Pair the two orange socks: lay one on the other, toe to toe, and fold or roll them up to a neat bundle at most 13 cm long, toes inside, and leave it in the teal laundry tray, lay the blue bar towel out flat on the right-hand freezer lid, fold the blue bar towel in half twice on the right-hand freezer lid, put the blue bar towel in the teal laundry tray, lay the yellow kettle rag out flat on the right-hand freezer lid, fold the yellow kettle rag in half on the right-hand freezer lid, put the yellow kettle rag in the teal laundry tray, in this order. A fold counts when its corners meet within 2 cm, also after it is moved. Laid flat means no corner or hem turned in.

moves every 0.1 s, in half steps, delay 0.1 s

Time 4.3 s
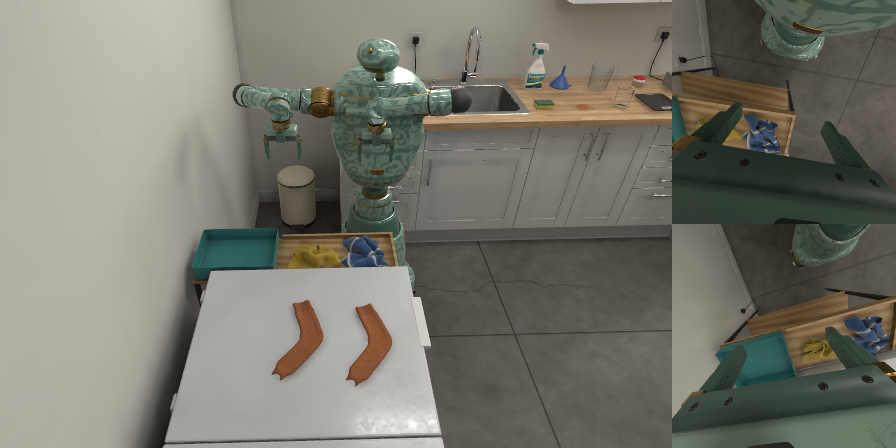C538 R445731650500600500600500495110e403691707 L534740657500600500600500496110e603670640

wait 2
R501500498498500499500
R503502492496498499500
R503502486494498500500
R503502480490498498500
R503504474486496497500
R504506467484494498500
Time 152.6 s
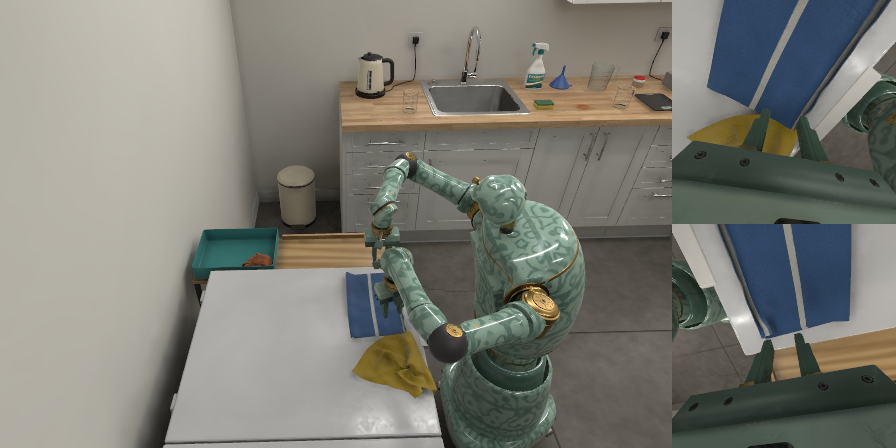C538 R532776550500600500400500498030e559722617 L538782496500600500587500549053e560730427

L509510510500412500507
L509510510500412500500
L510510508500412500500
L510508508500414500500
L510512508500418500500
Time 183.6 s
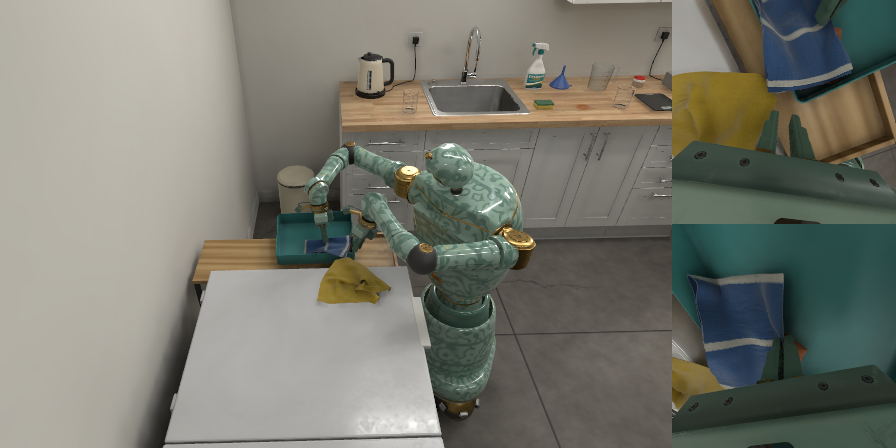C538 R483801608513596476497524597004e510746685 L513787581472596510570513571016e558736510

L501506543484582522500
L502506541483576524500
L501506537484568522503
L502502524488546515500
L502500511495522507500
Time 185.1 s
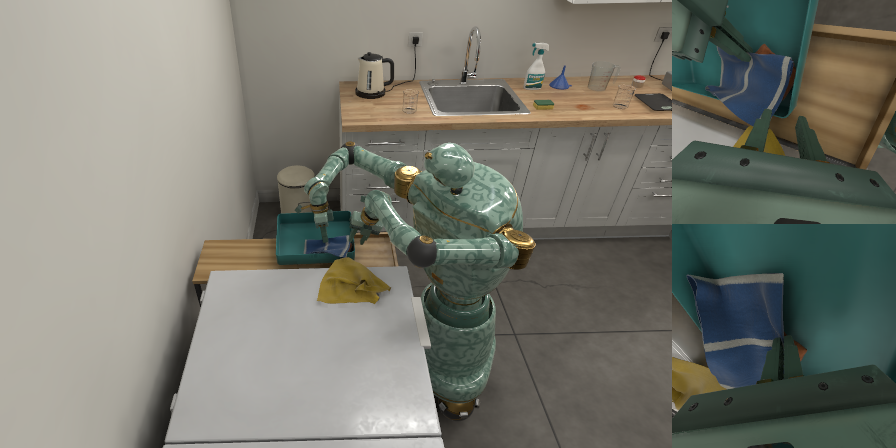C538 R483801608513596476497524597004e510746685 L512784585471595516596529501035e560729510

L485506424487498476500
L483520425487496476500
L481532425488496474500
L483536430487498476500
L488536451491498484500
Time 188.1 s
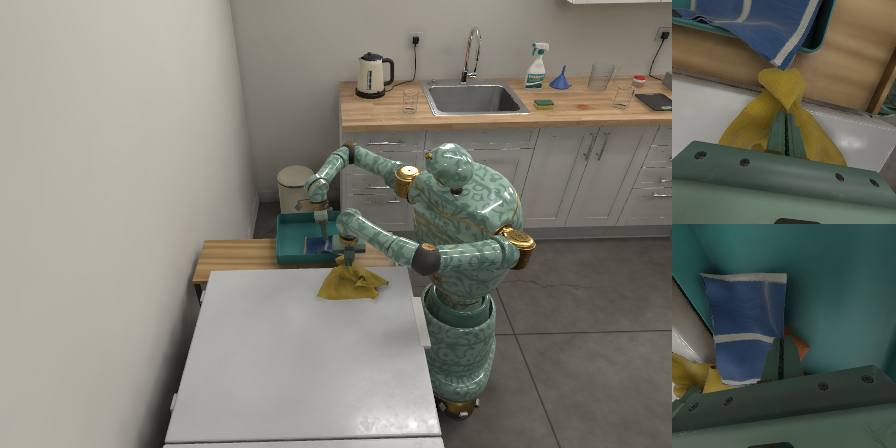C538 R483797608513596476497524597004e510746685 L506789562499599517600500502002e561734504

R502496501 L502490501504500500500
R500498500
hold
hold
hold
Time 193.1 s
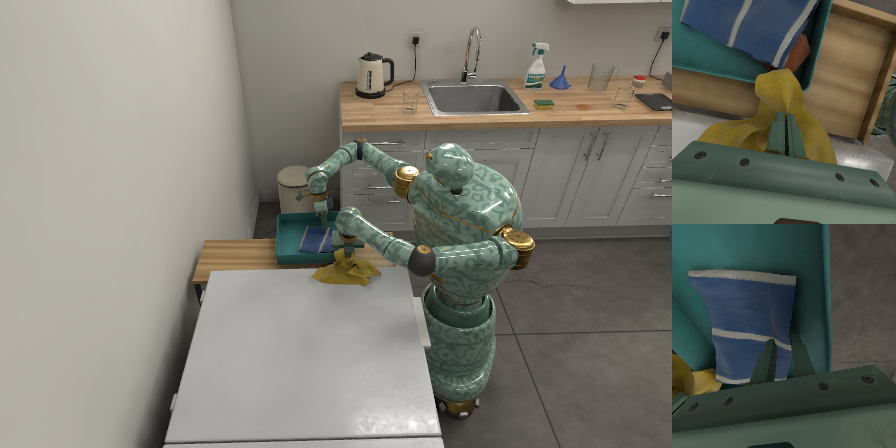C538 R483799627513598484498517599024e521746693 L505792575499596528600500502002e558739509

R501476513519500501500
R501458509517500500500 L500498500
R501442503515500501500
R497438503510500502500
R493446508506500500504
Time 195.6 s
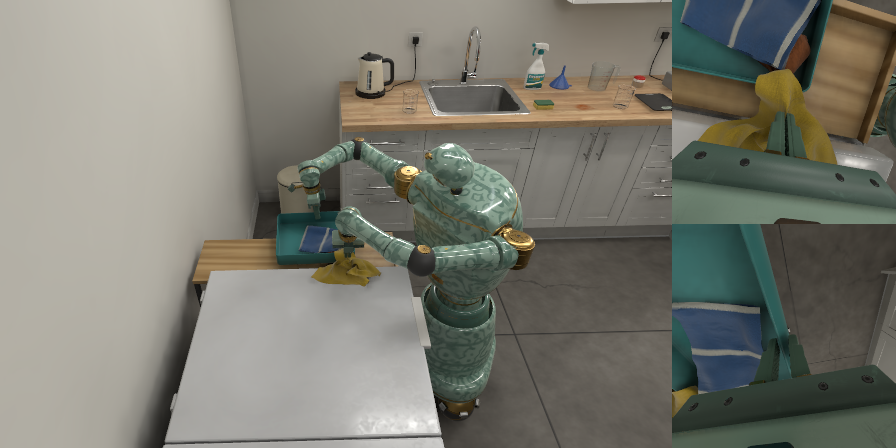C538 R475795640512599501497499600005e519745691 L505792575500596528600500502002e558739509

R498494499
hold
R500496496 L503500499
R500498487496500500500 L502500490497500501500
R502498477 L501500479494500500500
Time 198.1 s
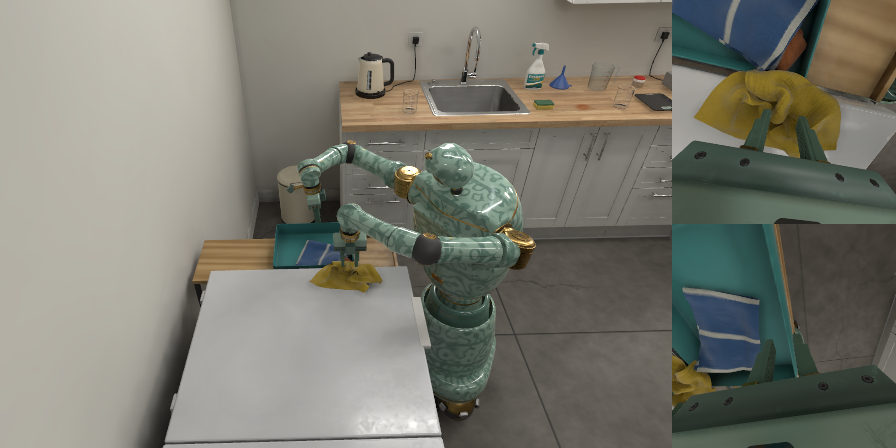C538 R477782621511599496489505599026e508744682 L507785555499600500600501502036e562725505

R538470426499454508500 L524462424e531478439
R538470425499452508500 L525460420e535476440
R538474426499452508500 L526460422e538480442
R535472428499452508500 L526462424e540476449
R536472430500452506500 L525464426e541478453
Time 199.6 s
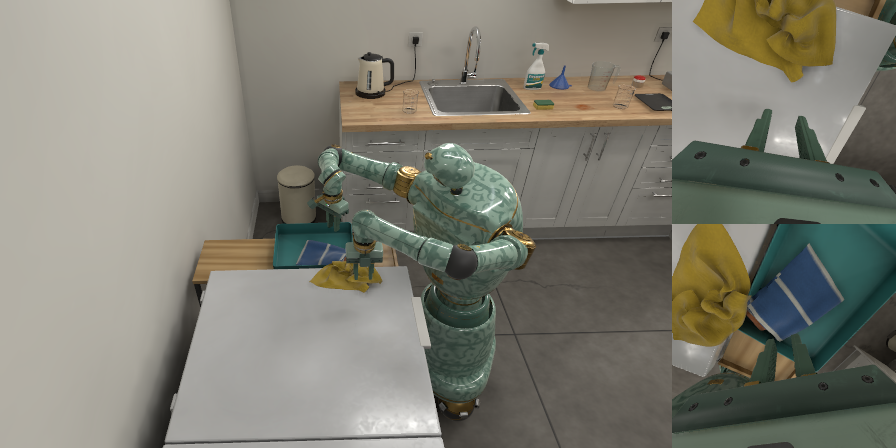C538 R492771590500600499431501573020e494737661 L515769523499600501600501504032e576717484

R496522558489598496500 L452506595515464516500
R497522561489602494495 L450504597518462515496
R498520557490602492500 L450508595520462516500
R498520557491602490492 L455510594522464516496
R498520559490602486500 L458514597522464515500
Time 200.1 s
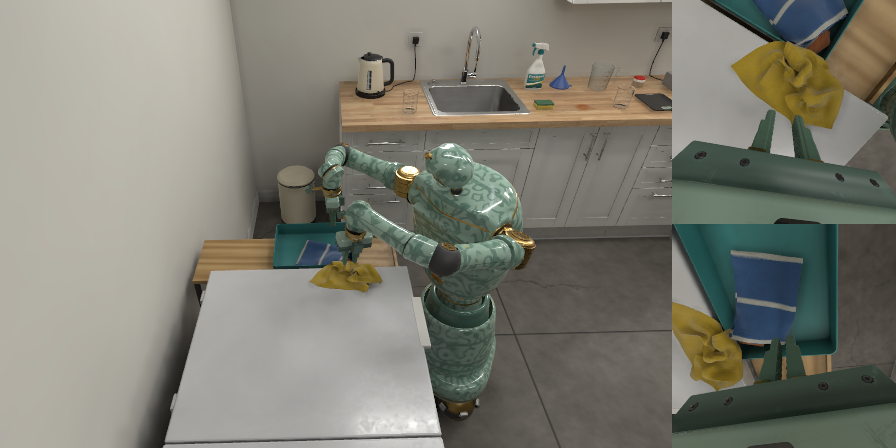C538 R491777605500599489514511598000e507743681 L503771548484598513592510537021e566724495

R498520559490602486500 L462522597523464513500
R496522556491600484500 L467532595526464512500
R496522556490600481500e571504551 L474538593526464512500
R498520557491600478500e569508544 L481544591528464510500
R497520554491594478500e567510539 L485546586526468510500
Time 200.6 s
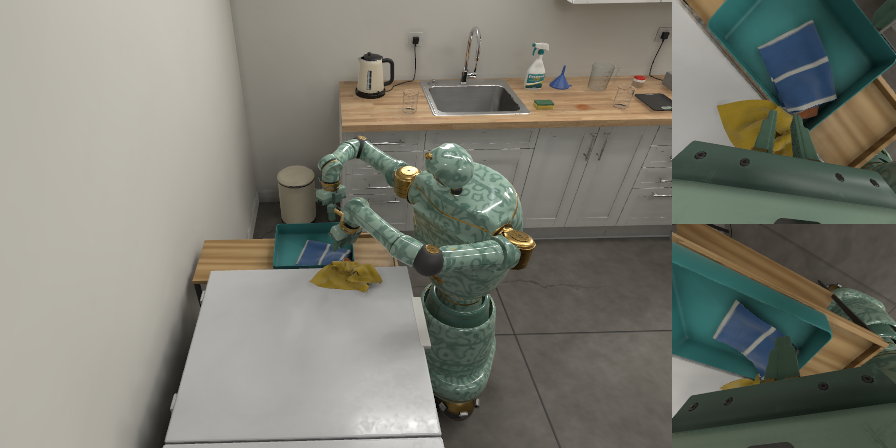C538 R490783621500598479589509545000e526744695 L495779573468591526574507567021e560737505

R498530540494568483500 L492542563521478508500
R498540523497540490500 L497536537513486505500
R501544509500518496500 L499530515e498532506
R501542503 L499524504e499524502
R502528501 L500516500
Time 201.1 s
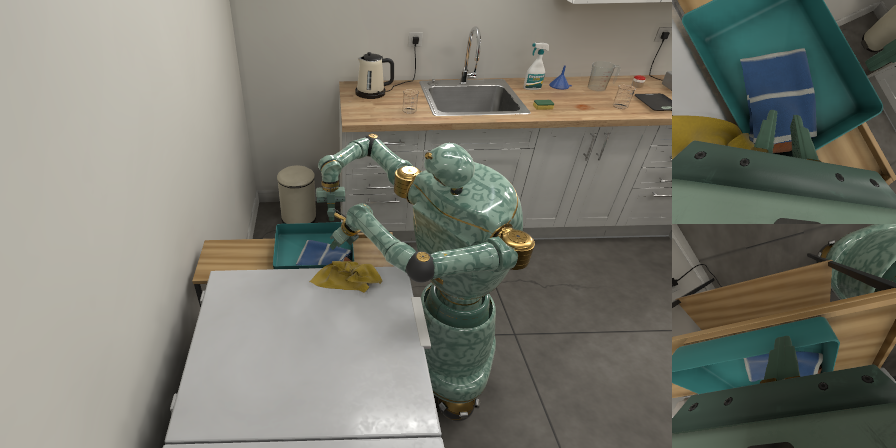C538 R489792628501597474600500502000e534745699 L493789585460586532563500578021e558746509

R500514500
hold
L502500501
hold
hold
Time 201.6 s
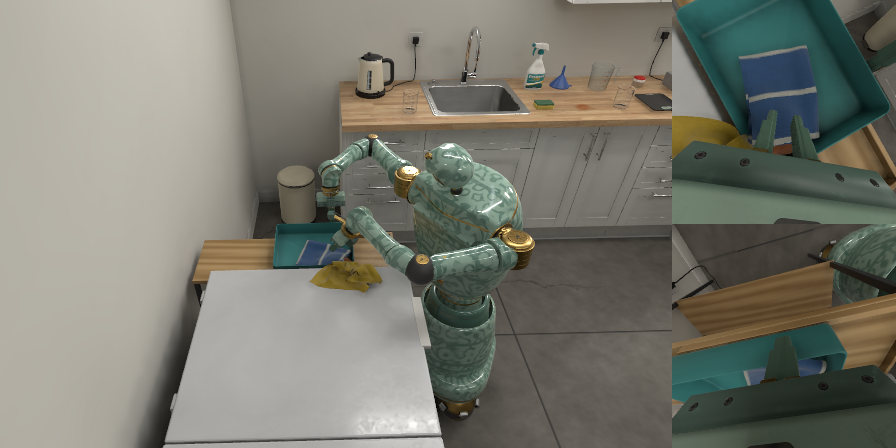C538 R489796628501597474600500502000e534745699 L493791585460586532563500578021e558747509

L500516500
L501532498
L499540497
L499538497
L499538497
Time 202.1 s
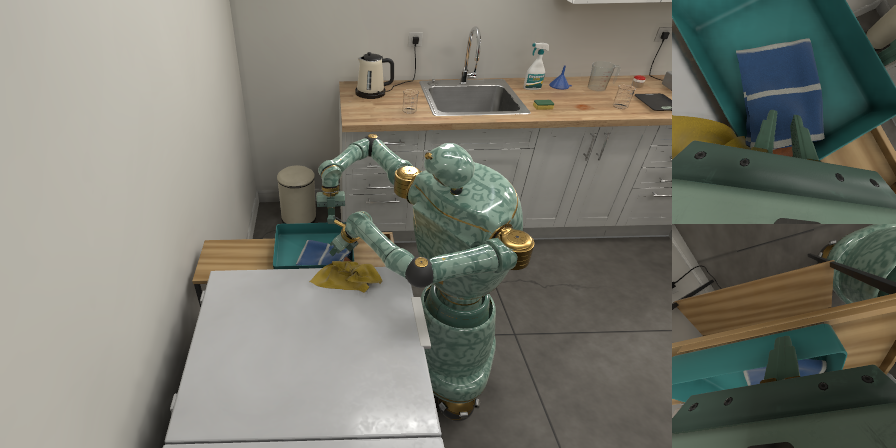C538 R489796628501597474600500502000e534745699 L493797585460586533563500578021e558752509

L501536498
L500522500500498500497
hold
hold
hold
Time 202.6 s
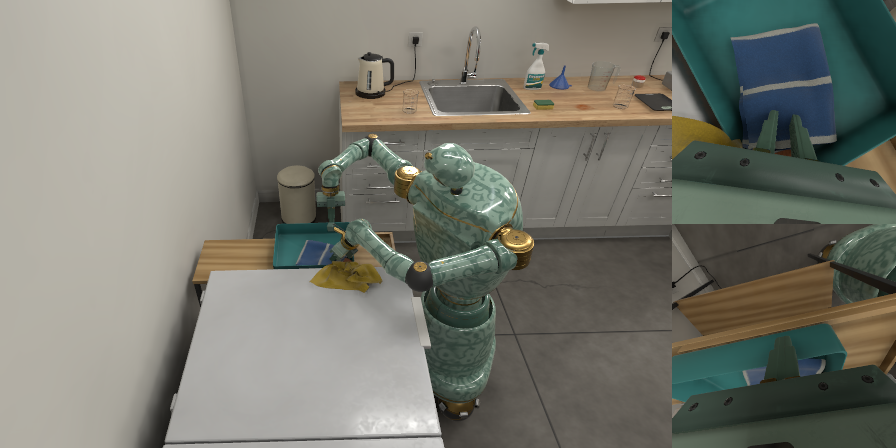C538 R489795628501597474600500502000e534745699 L492803585460586532562500578018e559754509

hold
hold
L501500498500500500503
L502502501
L501504503500500500497
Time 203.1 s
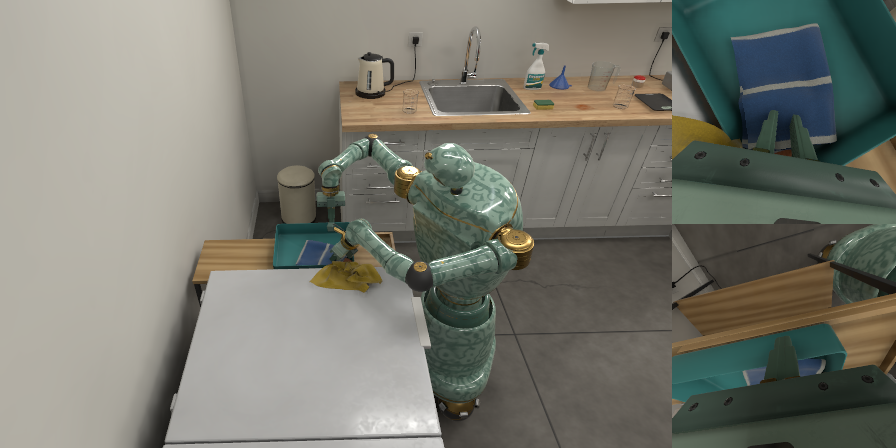C538 R489795628501597474600500502000e534745699 L492803585460586532562500578021e559755509

L502504505498498499500
L505502510498492499500
L505502515500488500500
L505502517500488500500
L503502514500490500500
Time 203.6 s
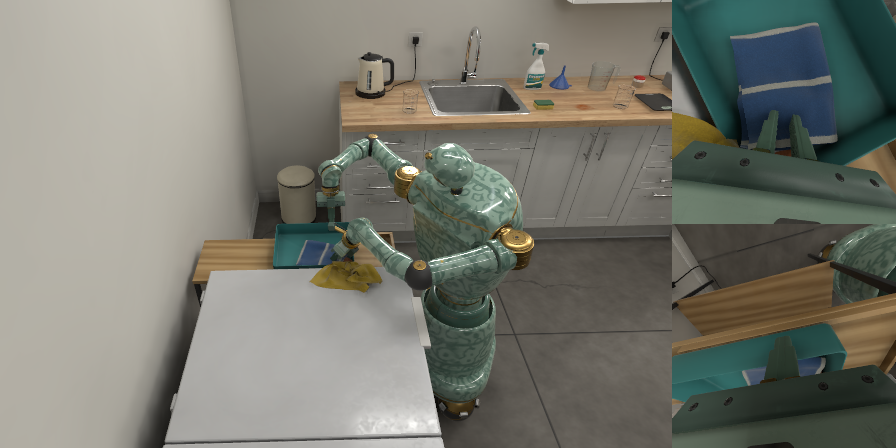C538 R489795628501597474600500502000e534745699 L493803587458586530557500582018e558754511

L503500510500494500503
hold
L503502503500498500497
hold
hold
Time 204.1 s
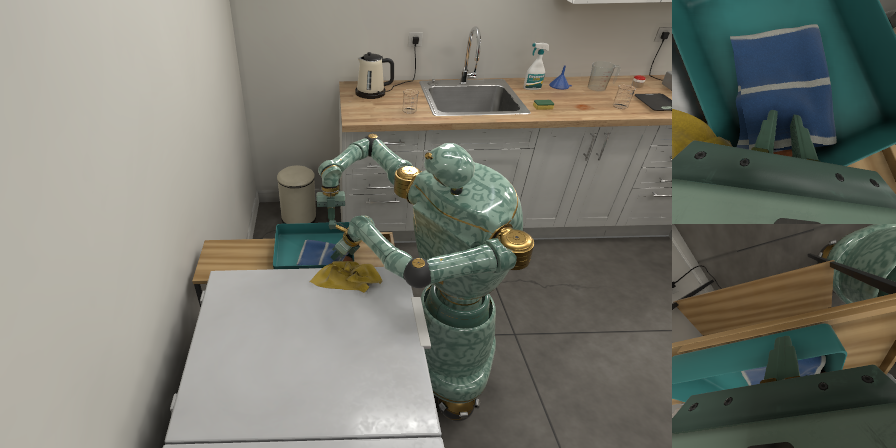C538 R489795628501597474600500502000e534745699 L493803588456585528554500584018e558754512

hold
hold
hold
L501502503501502498503
L502502505501498498500
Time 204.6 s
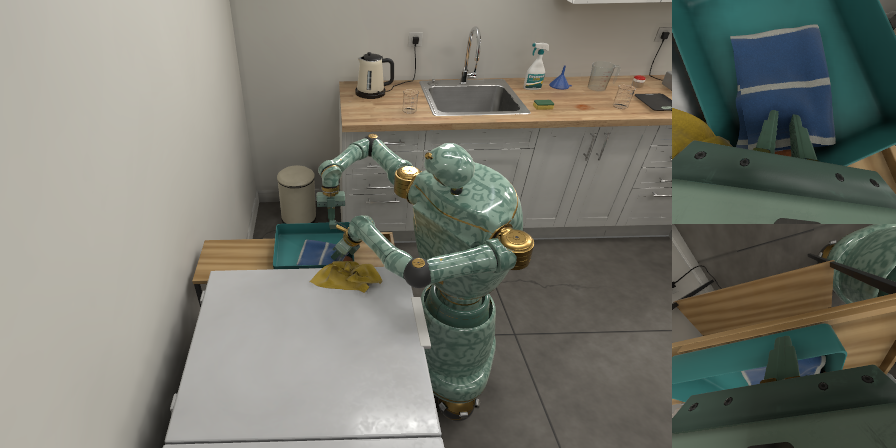C538 R489795628501597474600500502000e534745699 L493803588456585528554500584018e558754512

L504500512500492500500
L506500517500488500497
L508500520500486500500
L506500519500486500500
L506500519500486500509
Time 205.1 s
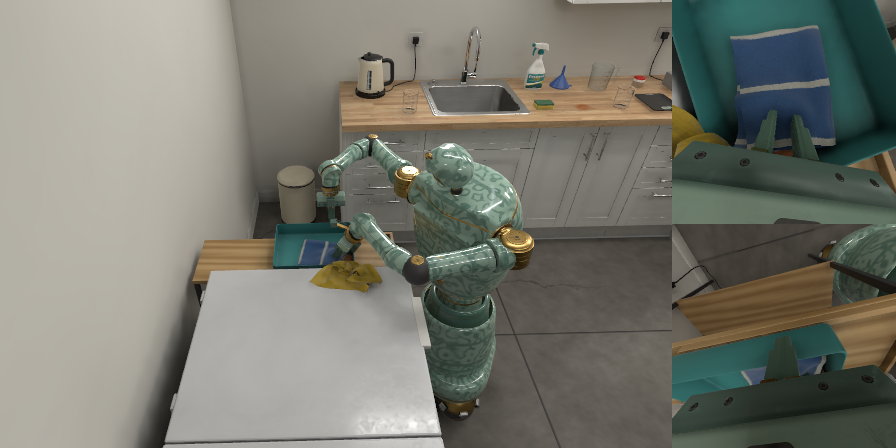C538 R489795628501597474600500502000e534745699 L494803592454585524546500589021e557753516

R501488503 L507488515500488500500
R502470505 L508464507
R502456507 L506446500
R500450506 L506440496
R500454500502496501500 L510442484500498496497
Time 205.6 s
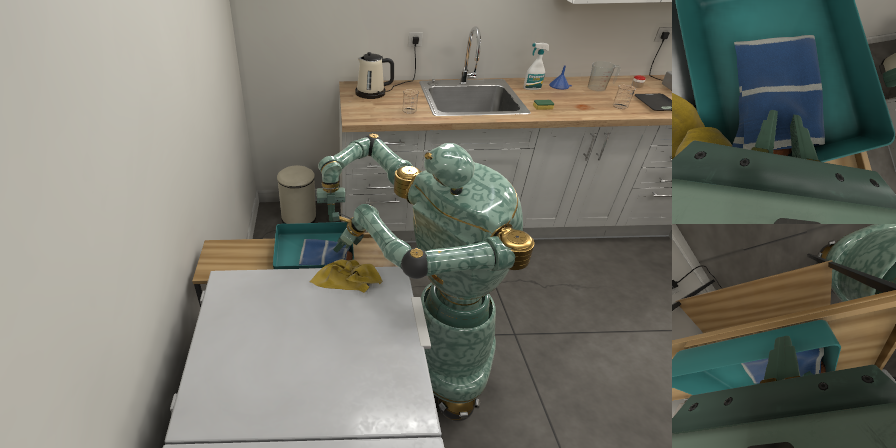C538 R490789629501597474600500502000e534744700 L496795594452585521540500592020e556747518

R500464487505488504500 L519450466500494489500
R501472473507478505500 L527456444500488483500
R502478460511472506500 L534460425498484476495
R500482453512468507500 L537464416498482471491
R500484453512466507500 L539464412498480471500
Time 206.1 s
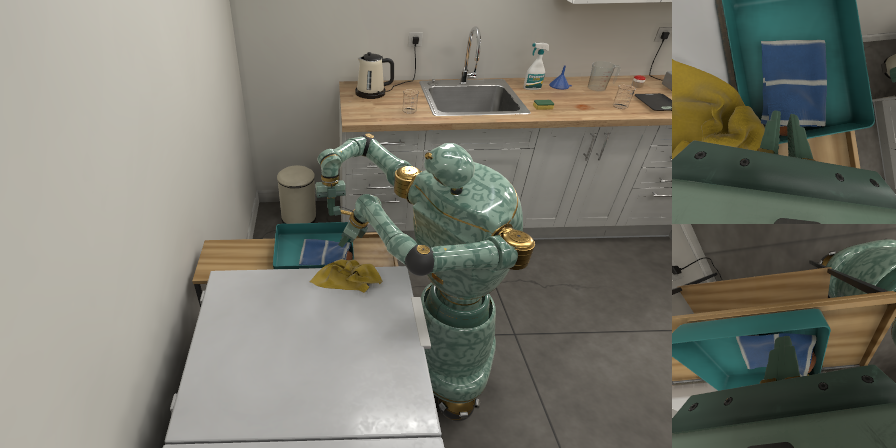C538 R489780623501598481598503519000e523743694 L502783580463591516531496595006e559737507

R500484453512466507500 L541464411495480473494e522468451
R502482454511468506500 L541464413495480473500e522468457
R503482452511468504500 L541464411493480472500e526462458
R500482453512466502500 L541464413493478472500e526460465
R499482455512466502500 L538462414493478474500e527462467
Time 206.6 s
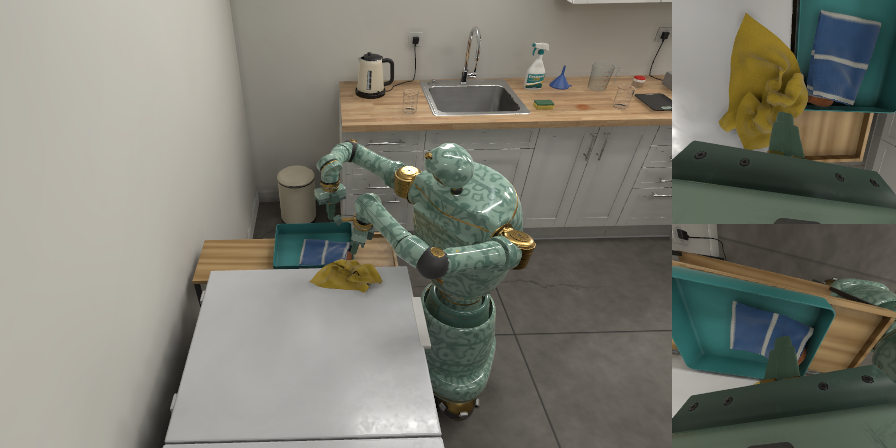C538 R489776610500600492587504548000e506743680 L511774556484598507512495599000e566727495

R501484458512470502500 L537464418492480476500
R501488468509478503500 L530474436492486480500
R500492483504486501500 L518484464496492488500
R500496494502494501500 L507494486498496495500
R501498498500498500500
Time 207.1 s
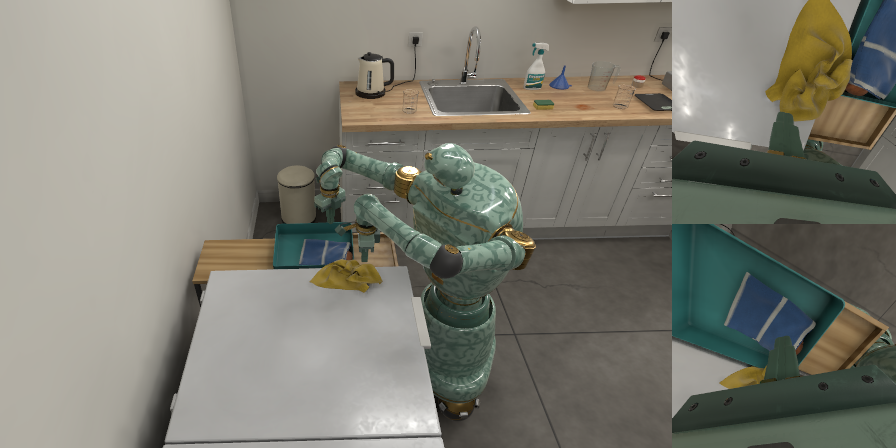C538 R489773602500600500575500566000e498742670 L518767540500600501498499600000e570721490

hold
R502500501
L502498501
hold
hold
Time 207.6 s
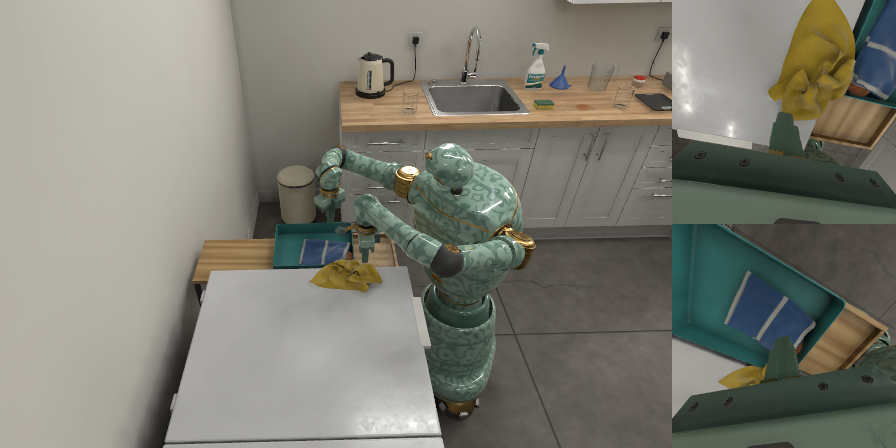C538 R489773602500600500575500566000e498742670 L518767540500600500498500600000e570721490

hold
hold
R500518470500490500540 L501534485500466500500
R499536438500482500540 L500570470500432500500
R498546425500478500539 L499586463500422500500
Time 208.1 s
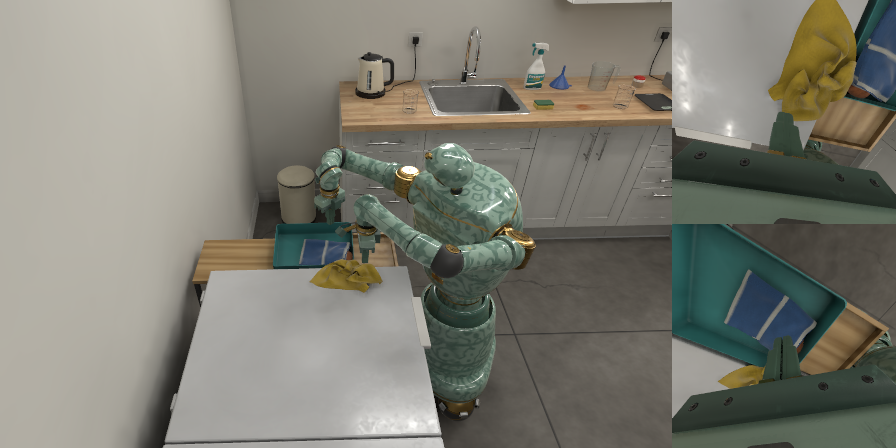C538 R489776598500600500572500570031e495743664 L518772538500600500481500598000e570727487

R496538435500480500500e474508444 L499574468500430500500
R500524460500486500500 L500546483500454500500
R501510479 L501522492500476500500
R500502494497498501500
hold
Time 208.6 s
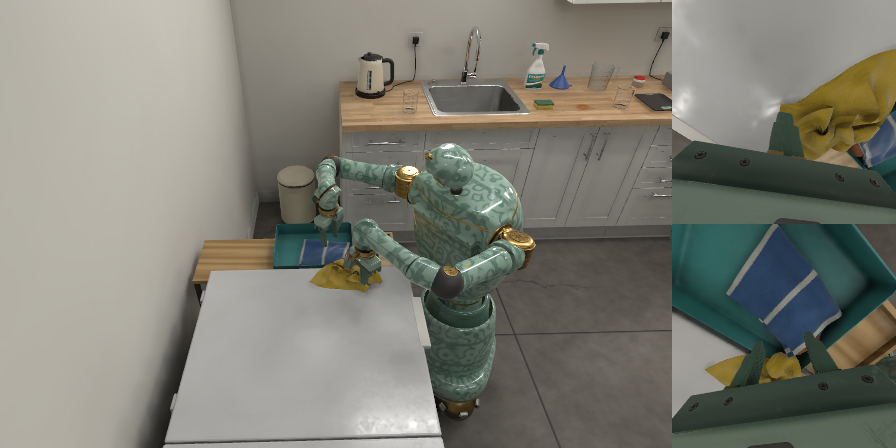C538 R488783586500600501563499578055e491745656 L518785533500600500441500581000e571736483

hold
hold
R479496465501490498480 L483502505498518510500
R457492431500478496460 L468506512496536522500
R449492413498474495500 L459508513497542526500
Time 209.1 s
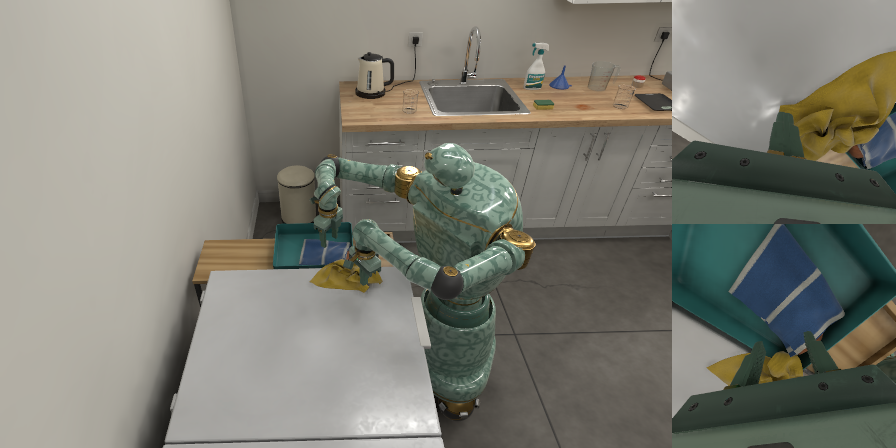C538 R485782581501600500558499581055e488744649 L515786533495600500448498585000e571736483

R454496411497472497460 L461506513495542526500
R466504407496472499460 L460504515492542527500
R478516404496472499479 L461506513490542526500
R487526402497472497500 L461506513488542526500
R493532408497476497500 L464506512487540525500
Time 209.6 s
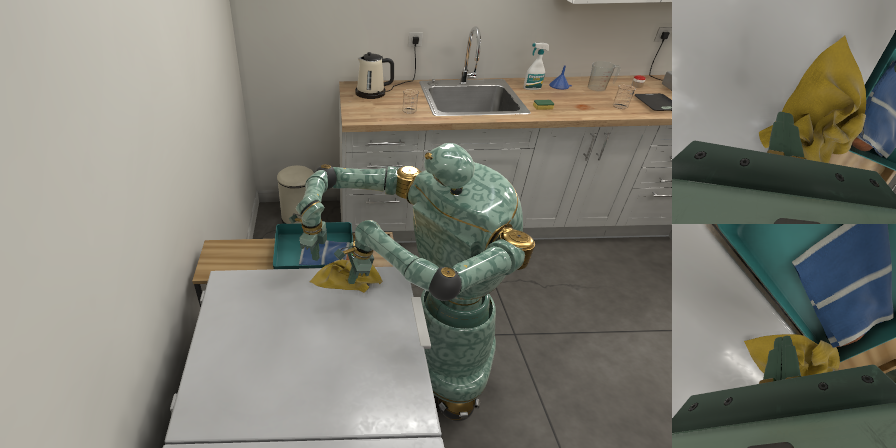C538 R475784557505600499536499593000e485743625 L505788537472596500486496599000e570738484

R499534440496484499500 L478516509491526518500
R500536477 L492528504
R501536496 L499534502
R500534500 L498532499500502500500
R493522495499508502500 L490520488500508500500
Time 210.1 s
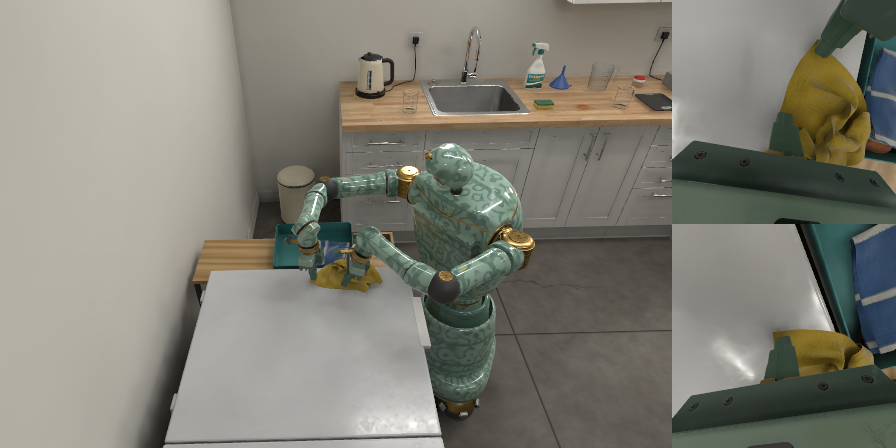C538 R474794547507600498527500596000e486748618 L500794539462593501501500600000e570742484

R487506489500516500500 L481506476500516500500
R484504486500520500500 L473504469500520500500
R482504485500520500500 L471504468500520500500
R481504487500522500500 L473502469500520500500
R482504485500522500500 L474502467500520500500
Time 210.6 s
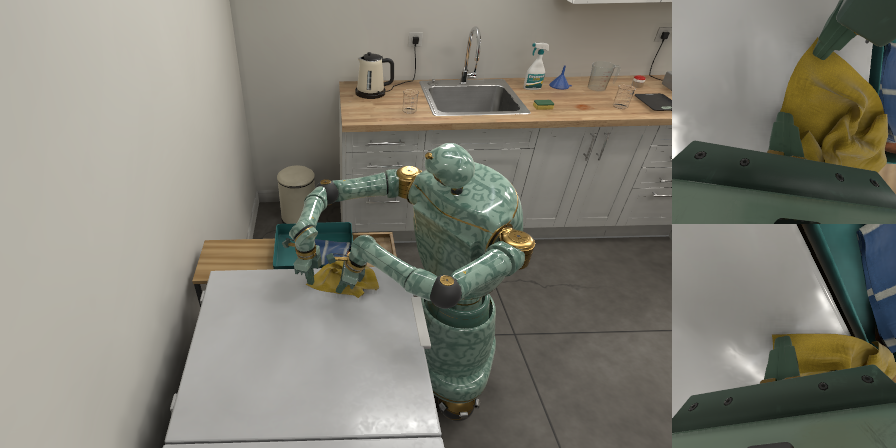C538 R471795544506600497541500591000e486748614 L495795533463593506517500599000e571744482

R482504485500522500500 L474502467500520500500
R484504486500520500500 L473502469500520500500
R483504487500520500500 L473502469500520500500
R481504487500520500500 L473502469500520500500
R482504485500522500500 L473502469500520500500
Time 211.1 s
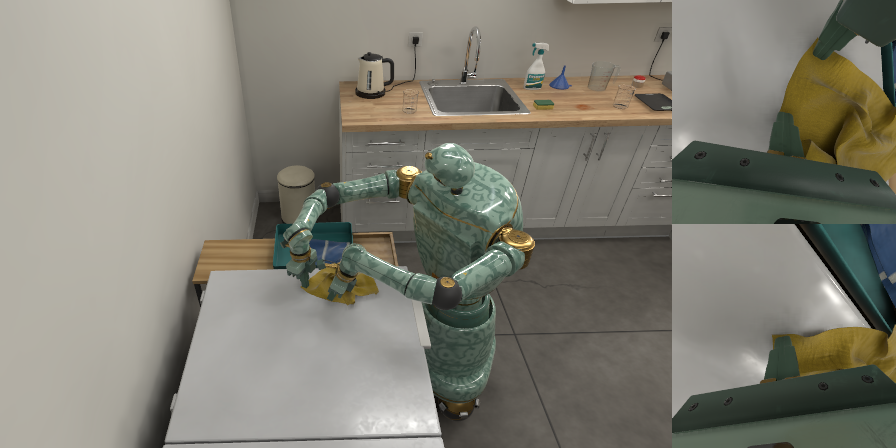C538 R466795540506600496558500582000e487749609 L488796524465593513535500594000e571745482

R483498487500520500500 L476498472500520500500
R488476491500512500500 L485474482
R497450497500502500510 L496450492501502498500
R508438507499490502509 L514442497502484494500
R513448516499480504516 L530452494505468487500
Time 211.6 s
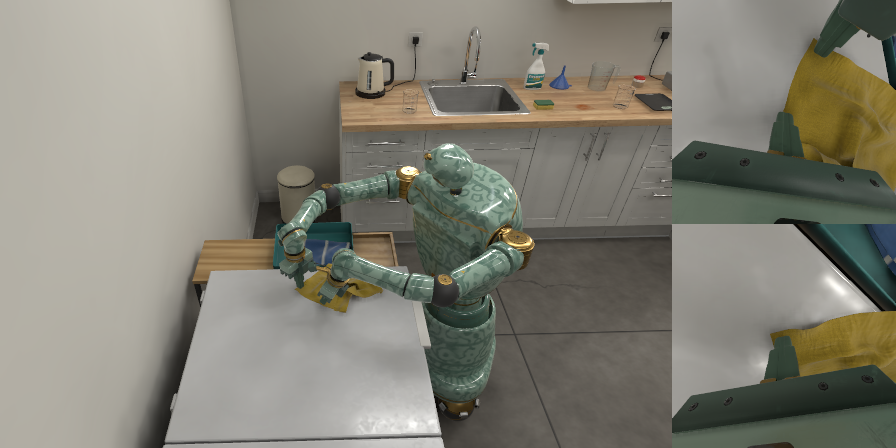C538 R463789538505600496565500576010e488743607 L484789519467593517543499590000e570740484

R517460523500470504500 L543466488508448477500
R522466527501460503515 L552476485510434472500
R525466530501456503500 L559480483508428471500e513482488
R528468529500456504508 L560480482506426472500
R528468529502454505500 L560482482503424474500
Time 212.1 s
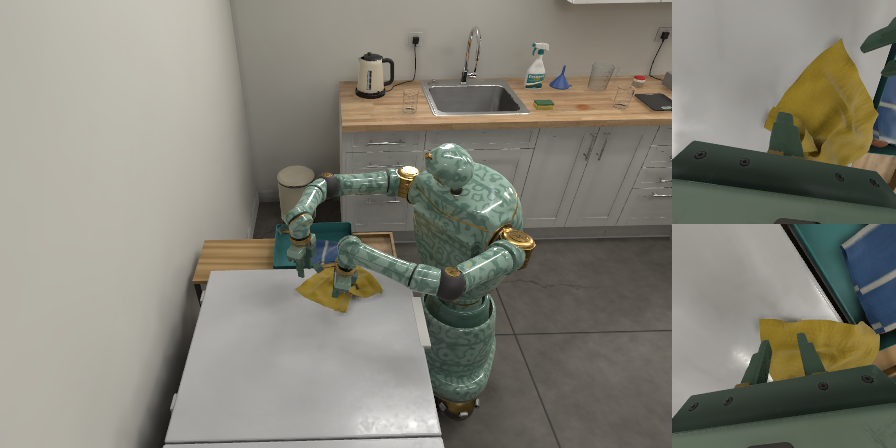C538 R468778544503600497538502593045e486737615 L496782515481598509490489599000e573734480

R525470530503456503500 L560482482501424475500
R524470528504458501500 L557482483498428476500
R521472525503462503500 L550482484495436479500
R515480516502476501500 L534488489497458486500
R507490509500488500500 L518494496498478493500
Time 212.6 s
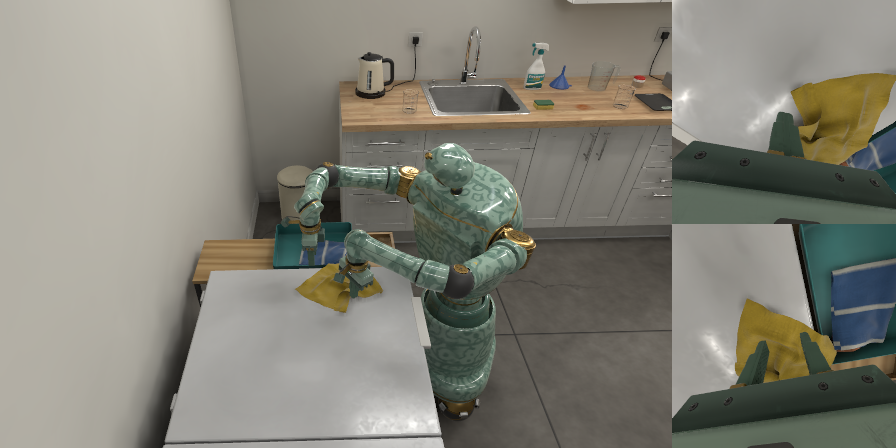C538 R475771551500600500500500600045e487731621 L510777510498600500432498573000e577728478

hold
hold
hold
hold
R489500536 L477512517500478500522
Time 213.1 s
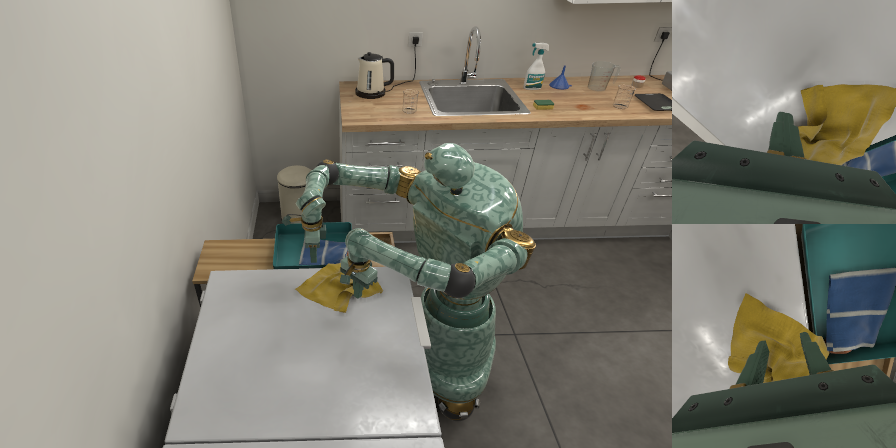C538 R475770552500600500497500600045e487731621 L511777510499600500428500569000e577728478

R476500570 L452526533501456498533
R468500588 L439532544501448498500
R470498583 L441534540500450500508
R478496565 L453538530499458502500
R485498546 L467540520499470502500
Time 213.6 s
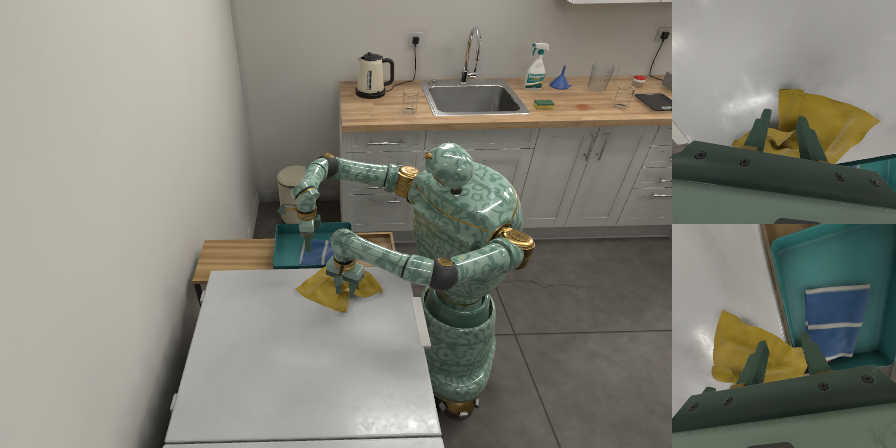C538 R469770570500600499498501600045e487731639 L499784519501600501407500537036e565735493

R491500524 L483542511499484502500
L494542504499494502500
L500536500
R503498499 L501530498
L502518501
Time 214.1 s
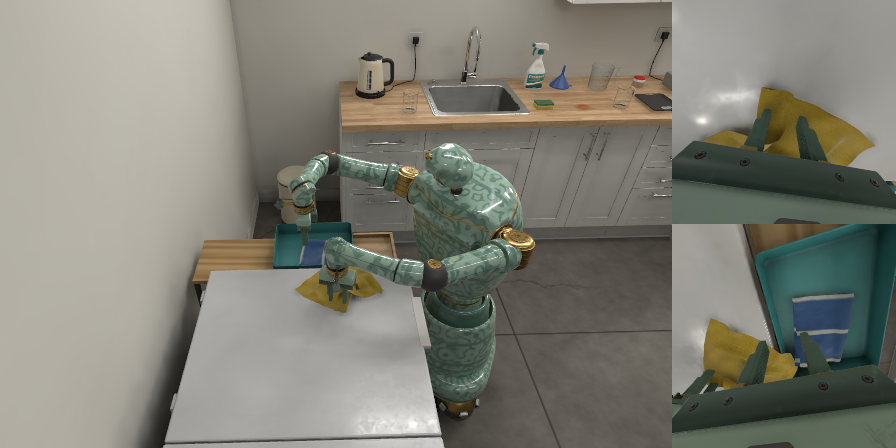C538 R467771574500600500498500600045e488731642 L495795521500600500404500527036e564741494

hold
hold
hold
hold
hold
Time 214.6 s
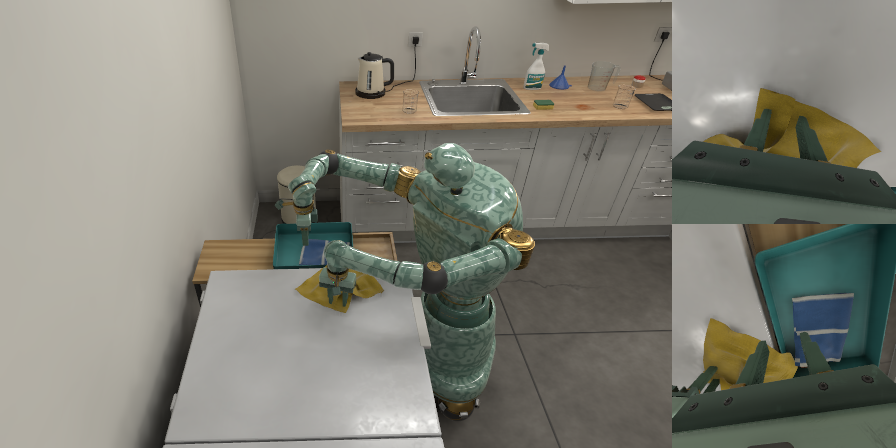C538 R467770574500600500498500600045e488731641 L496796521500600500404500527036e564741494

hold
L504500500500500500491
L507500498500500500482
L508500496
L510498497500500500474
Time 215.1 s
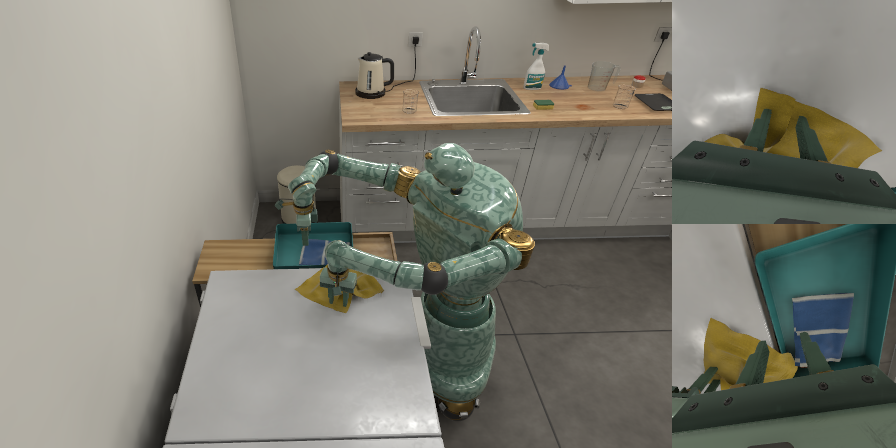C538 R467770574500600500498500600045e488731641 L496796520500600500404500527036e564741493

L509498499
L509500499500500500476
L509500499
L509498499
hold
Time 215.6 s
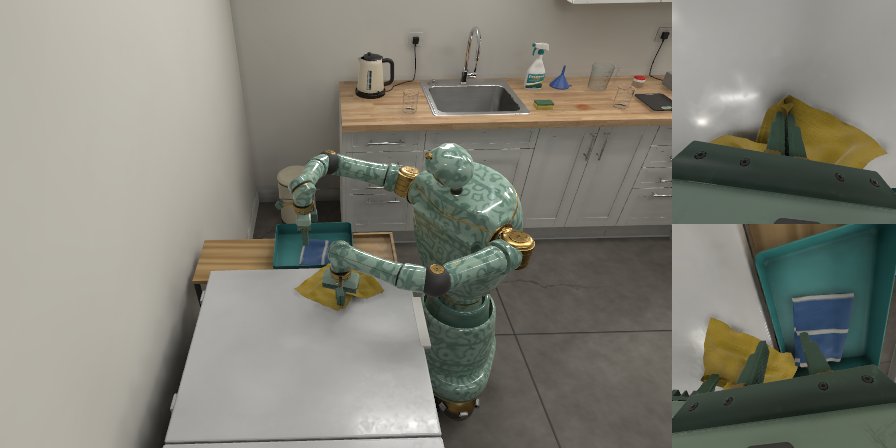C538 R467770574500600500498500600045e488731641 L498796520500600500404500527002e565741491

L503494499
L506480496500506500500
L512468491500512500500
L514464490500512500500
L512466491500512500500
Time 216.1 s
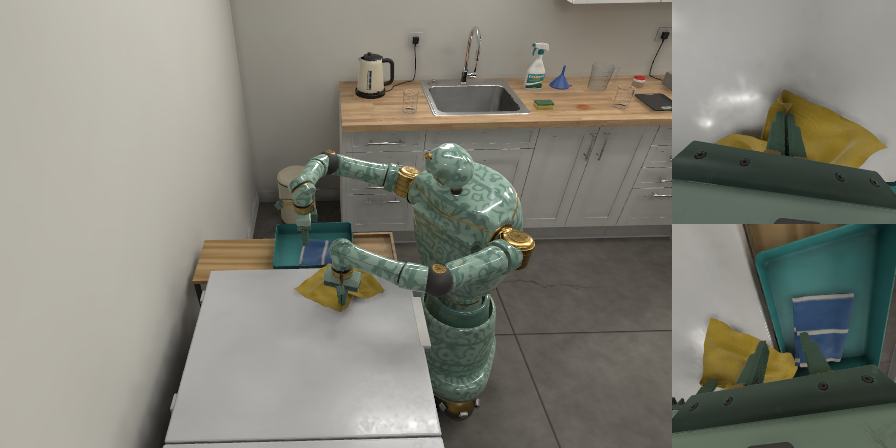C538 R467770574500600500498500600045e488731641 L500792518500600500405500532002e567738489

L508476495
L505488498500504500500
L503496499
hold
hold
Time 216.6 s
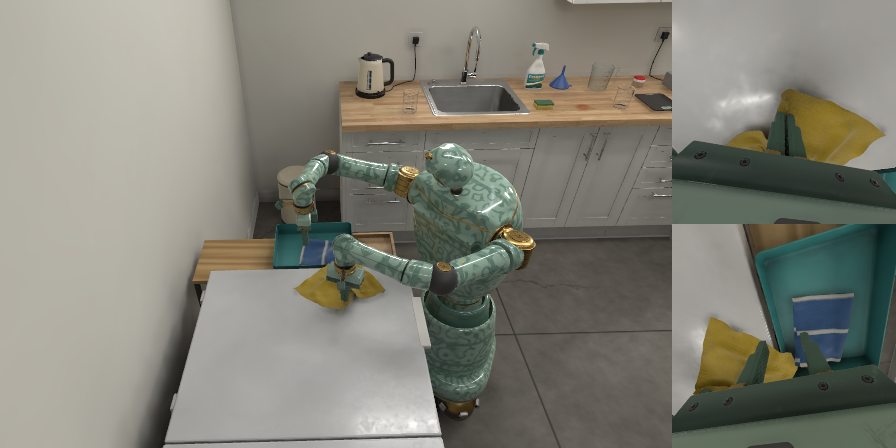C538 R467771574500600500498500600045e488731641 L501788517500600500407500537002e568736487

hold
L506500483500510500500
L509502463500522500500
L510504457501526503500
L508506460502526505500
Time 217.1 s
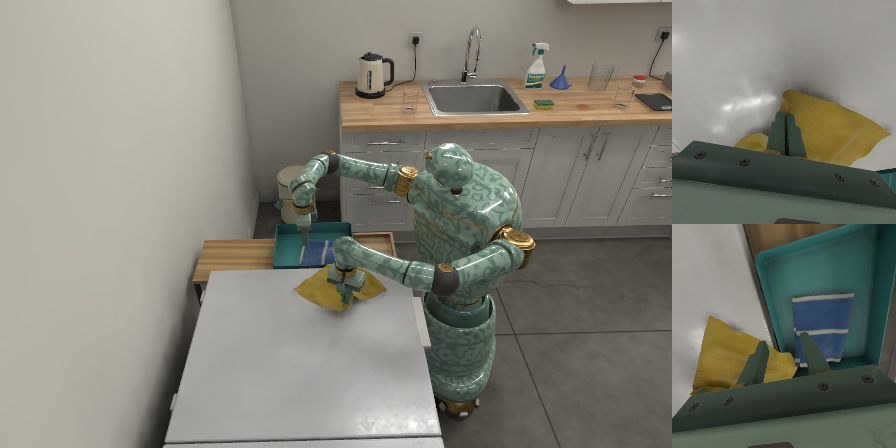C538 R467770574500600500498500600045e488731641 L502788512500600500411500546002e571736484

L504514465505524508500
L500520470508522514500
L498526476511520517500
L499526480513520517510
L503514486507512509500
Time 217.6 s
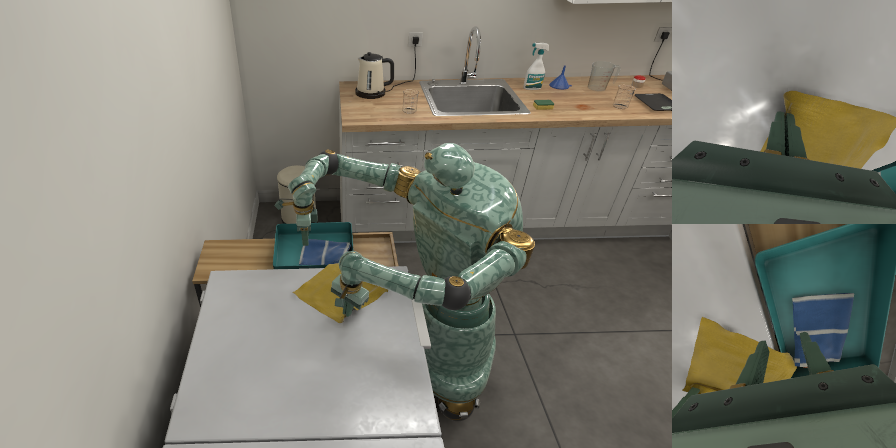C538 R467771574500600500498500600045e488731641 L503793504490599508423487563005e578742474

L505502491500504500511
L506494496495500496500
L508492495494500493500
L517484489491500488500
L522470487487500484500
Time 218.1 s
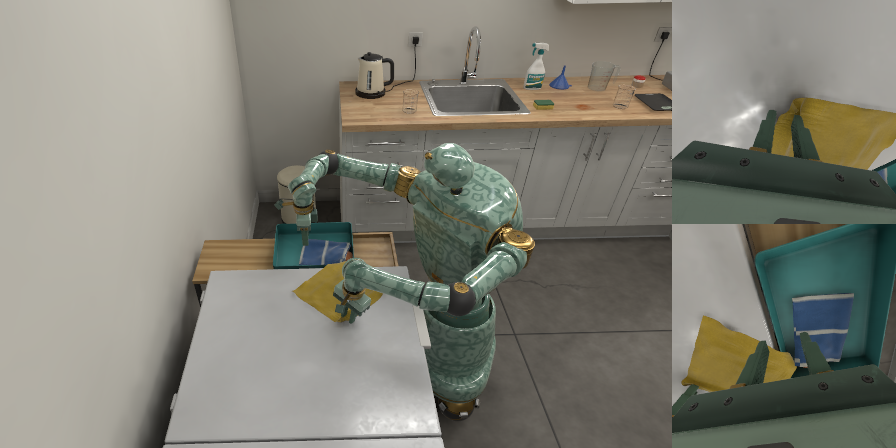C538 R467770574500600500498500600045e488731641 L504794502491599508426488566023e578740474

R501498496 L519450494487502484500
R503500486 L517438511488504487489
R503502458 L536448535494508493500e500468504
R504504431 L557466555499514497477
R506506413 L570478564502516501500
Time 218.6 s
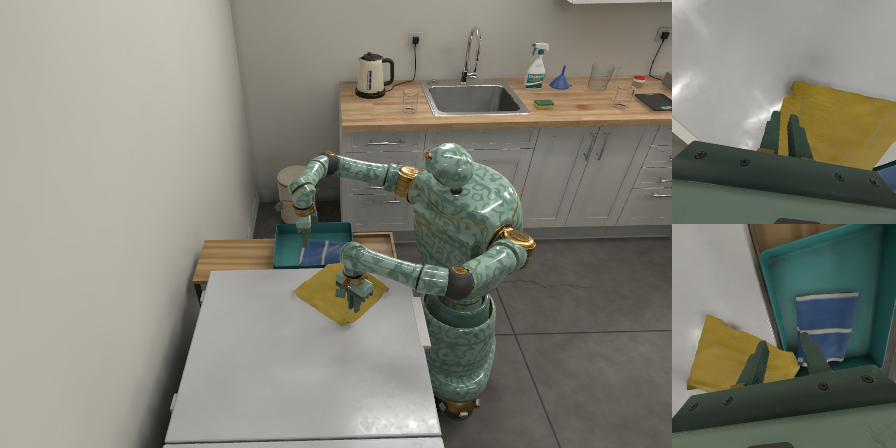C538 R467771568500600500498500600045e487731633 L511781505501600498428502570000e578730476

R505506410 L575482568502518501500
R504506414 L574484570502518501500
R505506423 L566486563502516501500
R504504448 L544490542502510501500
R501500475 L524494522
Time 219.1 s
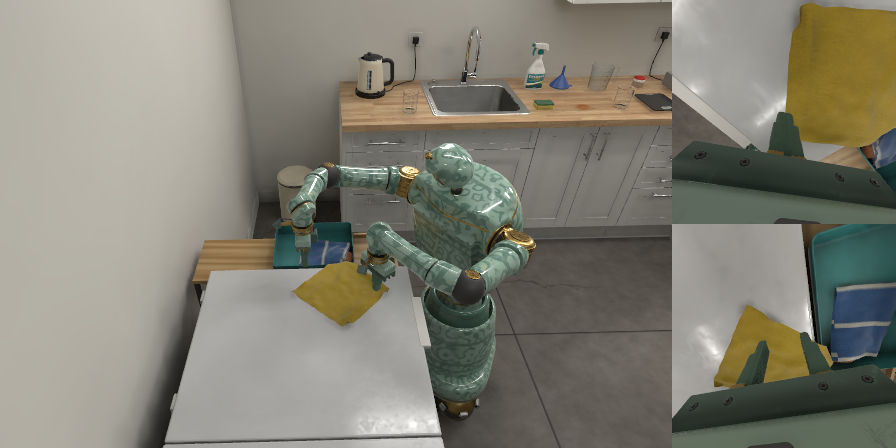C538 R468773546500600500497500600045e488731613 L529777521500600499440500580000e583728472

L509498510503502499500
R500498500
hold
hold
R518508539499502478503
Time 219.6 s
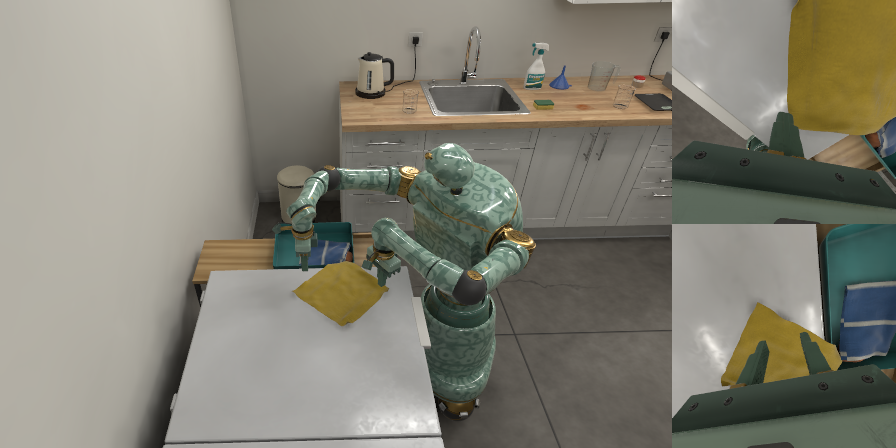C538 R468773544500600500498500600045e488731612 L531777523500600500441500581000e583729472

R534516576499504457504
R541520596498504446500
R545522593499504444500
R546532583501504445500
R546542577503504446500
